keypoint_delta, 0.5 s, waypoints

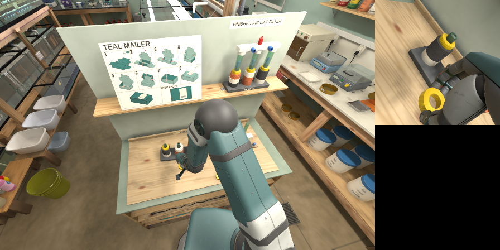R -35 812 382, 0 100 0, -49 0 87, 36, tips 14 21 124, 22 72 125, 4 73 125. Base. Head 14 49. Camera 1808, 0 76 65, 100 0 0

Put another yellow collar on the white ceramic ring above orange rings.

R478437623490500512509500490t501519496i499487497m500494498
